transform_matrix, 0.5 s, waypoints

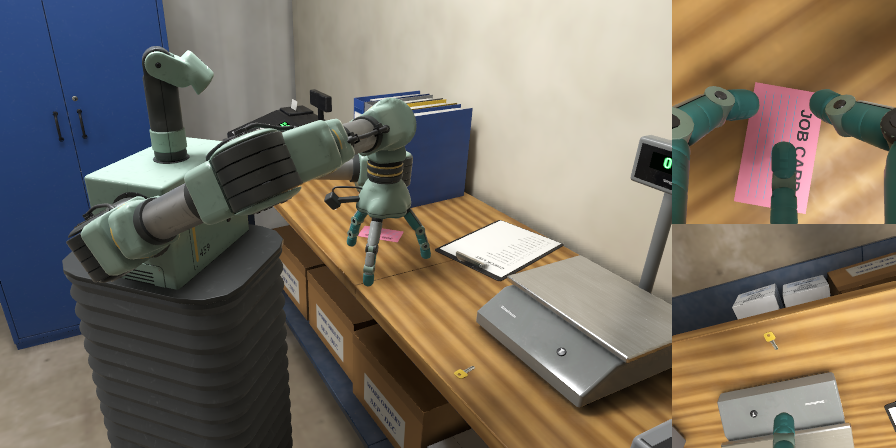R 453 1 273, 0 0 -100, 0 100 0, 142, tips 0 -82 147, 71 41 147, -71 41 147. L 310 609 88, 57 10 -82, 55 -79 29, 38, tips 0 27 146, 23 -13 147, -23 -13 146. Camera 667 -812 737, -31 85 -43, 94 34 -1
right matrix: -1.000 0.001 -0.003 0.453 0.001 1.000 -0.001 0.001 0.003 -0.001 -1.000 0.273; gripper: 0.142; thumb: 0.000 -0.082 0.147; index: 0.071 0.041 0.147; middle: -0.071 0.041 0.147
left matrix: 0.616 0.547 0.566 0.310 0.610 -0.787 0.096 0.609 0.498 0.286 -0.818 0.088; gripper: 0.038; thumb: 0.000 0.027 0.146; index: 0.023 -0.013 0.147; middle: -0.023 -0.013 0.146

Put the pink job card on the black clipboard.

right matrix: -1.000 0.001 -0.002 0.452 0.001 1.000 0.000 0.001 0.002 0.000 -1.000 0.273
left matrix: 0.615 0.548 0.567 0.305 0.610 -0.786 0.098 0.612 0.499 0.286 -0.818 0.045; thumb: 0.000 0.028 0.147; index: 0.024 -0.014 0.147; middle: -0.023 -0.013 0.147
